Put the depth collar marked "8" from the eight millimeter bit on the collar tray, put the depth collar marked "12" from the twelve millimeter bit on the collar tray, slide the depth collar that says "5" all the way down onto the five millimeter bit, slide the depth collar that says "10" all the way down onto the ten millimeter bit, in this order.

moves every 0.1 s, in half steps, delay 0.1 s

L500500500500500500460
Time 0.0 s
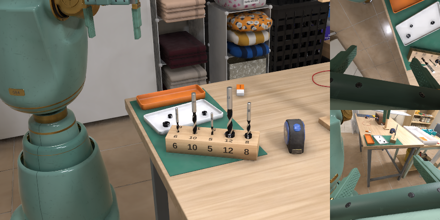C526 R325567522596527491502463407110e259604575 L462578511501600500595499468110e484512579

L504500501500496502460
L510502500501488504460e510510500
L517506498503480507460e519520496
R502498502 L524510493504472511460e526526495
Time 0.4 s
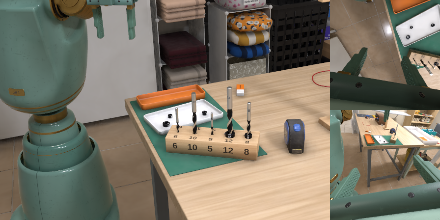C526 R325567522596527491502463407110e259604575 L464579511497600501597503477040e486514579

L528510492503468513487e527530498
L528510494503468513500e525528499
L526510493504468511500e523528499
L526510492504468511500e527536500
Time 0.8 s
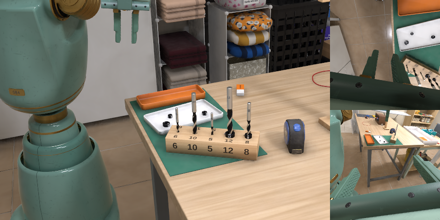C526 R326567522596527491502463407110e259604575 L470581509487599502599513501027e492521578

R500500500 L526512492503466513500e529542500
L528512492503466513500e528542502
L528510492504468511500e526540502
L526508492504468511500e524540503
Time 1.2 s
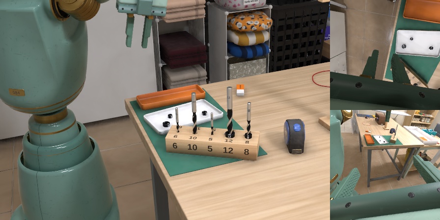C526 R326567522596527491502463407110e259604575 L476584507478598500595521524027e496528578

L526510492504468511500e520538504
L528510492504468511500e518536504
L528510492504468511500e515532505
L529508490501466513500e511526505
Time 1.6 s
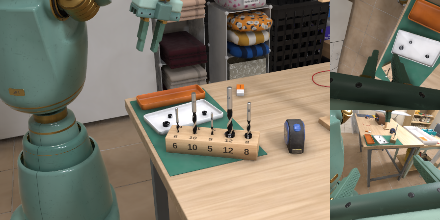C526 R325567522596527491502463407110e259604575 L482586505468595496582529550027e502538579

L529510490501466513500e511528505
L529510490504468511500e509526504
L529510490504468511500e507522504
L529510490503466513500e507520506
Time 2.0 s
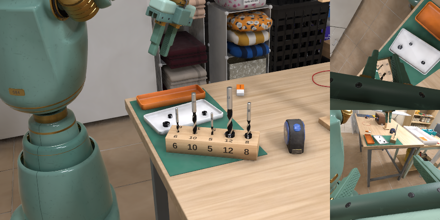C526 R326567522596527491502463407110e259604575 L489589502461592489563535569027e504544580

L531508490503466513500e505518505
L531508490504468511500e505518505
L529510490504468511500e505516505
L531510489501466513500e505516505
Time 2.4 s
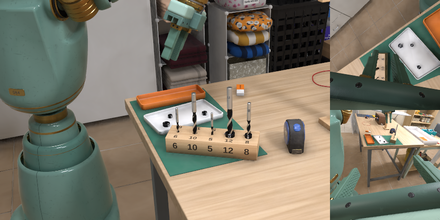C526 R325567522596527491502463407110e259604575 L495591500456588481539538584027e505547581

L533510491501468513500e503514505
L533510489504468511500e502512502
L531510489504466511500e502508502
L531510489503466513500e503512503
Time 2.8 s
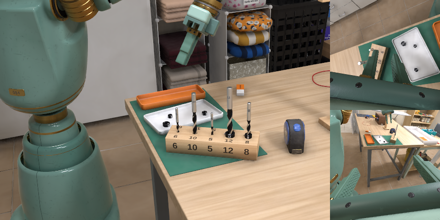C526 R325567522596527491502463407110e259604575 L502593497454584471513538591027e506550581

L533508491502468511500e503512503
L535510489502468511500e502510502
L535510489503466513500e502508502
L533510489503466513500e502508500
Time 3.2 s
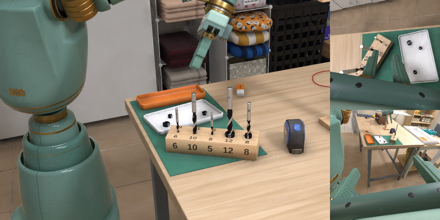C526 R325567522596527491502463407110e259604575 L510596494454580462486536592027e506553581

L535510489502468511500e502510502
L535510489502468511500e504518501
L535512489504466511500e504522501
L535512489504466511500e504522499
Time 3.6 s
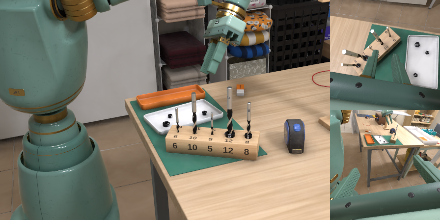C526 R326567522596527491502463407110e259604575 L518598492458577453460531586027e507556581

L535510489503466513500e505524497
L537510490501468513500e502522498
L537512490502468511500e502518498
L535512489504466511500e502518498
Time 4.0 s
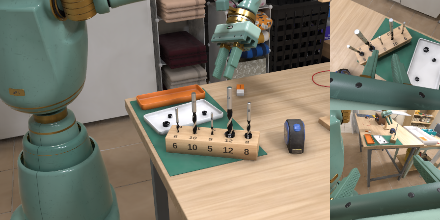C526 R326567522596527491502463407110e259604575 L526601489463574444437524574027e508561581

L535510489504466511500e500516498
L537510490502468511500e501518496
L536514487501466513500e501516496
L534518487503466513500
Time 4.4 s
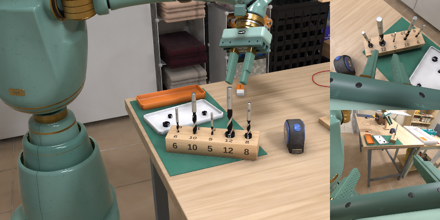C526 R326567522596527491502463407110e259604575 L533604486471573438418515555027e508565580

L528524484504468511500
L523532479502468511500
L516540473502468511500
L509546469504470511500
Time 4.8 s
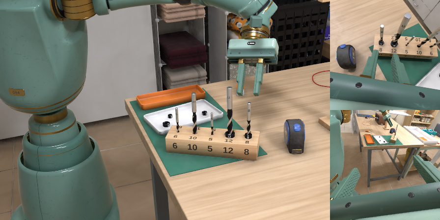C526 R326567522596527491502463407110e259604575 L539611481480572434406505534027e508565576

L504540472502476509500
L500528482501484504500
L498516489500492502500
L499506496500496500500
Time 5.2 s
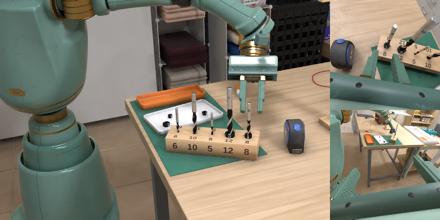C526 R326567522596527491502463407110e259604575 L539618476485572432402500521027e508566573

hold
L500500500
hold
hold
L498500500
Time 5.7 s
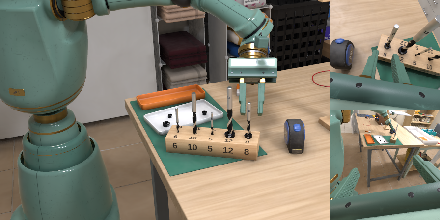C526 R326567522596527491502463407110e259604575 L539619476486572432402500521027e508566573

L495504493
L495508487
L491514475
L489518469
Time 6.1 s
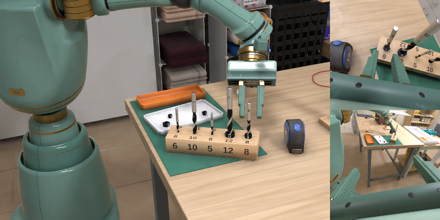C526 R326567522596527491502463407110e259604575 L537621473486572432402500521027e507567570

L487520466500500502500
L489518469
L492514480
L496510491
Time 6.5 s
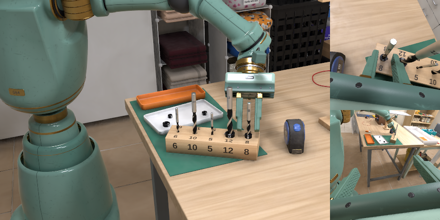C526 R326567522596527491502463407110e259604575 L535625466485572432402499521027e506568563

L498508498
L500506498
L500504498
hold
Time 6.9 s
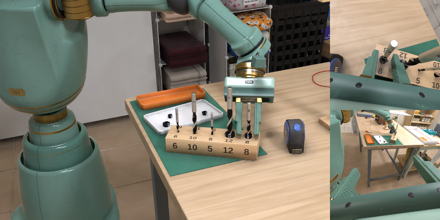C526 R326567522596527491502463407110e259604575 L535626465485572432402499521027e506569562

hold
L500498502500500500482
hold
hold
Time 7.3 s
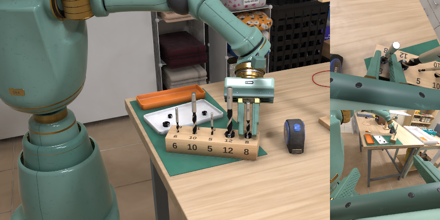C526 R326567522596527491502463407110e259604575 L535626465485572432402499521017e506569562

hold
hold
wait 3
L500498502
hold
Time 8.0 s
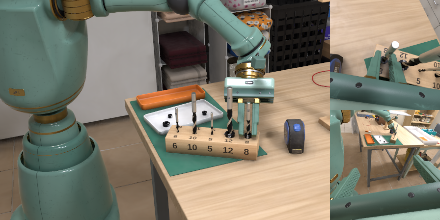C526 R326567522596527491502463407110e259604575 L535626465485572432402499521017e506569562

hold
L500488502
L500476502
L500464502
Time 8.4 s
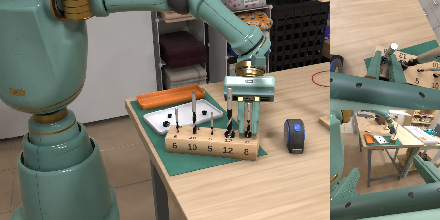C526 R326567522596527491502463407110e259604575 L535624465485572433402499521017e506568563

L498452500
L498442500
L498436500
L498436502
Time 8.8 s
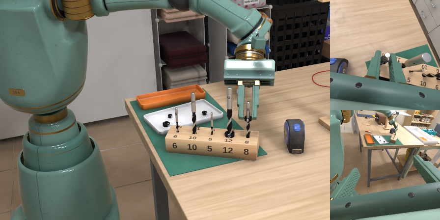C526 R326567522596527491502463407110e259604575 L535614465485572433402500521017e507567564

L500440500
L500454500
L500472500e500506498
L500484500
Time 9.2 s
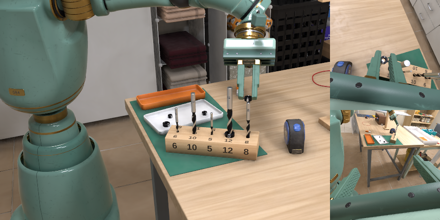C526 R325567522596527491502463407110e259604575 L535602466485572433402500521017e507565565

L500490500
hold
hold
hold
L500486500
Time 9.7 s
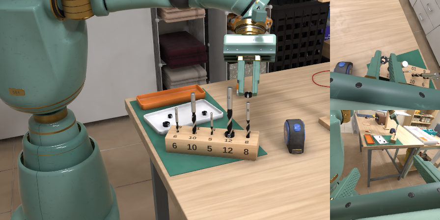C526 R326567522596527491502463407110e259604575 L535601465485572433402500521017e507566565

L498470502
L492450510500498500500
L484436519500494500500
L472454535500490500500
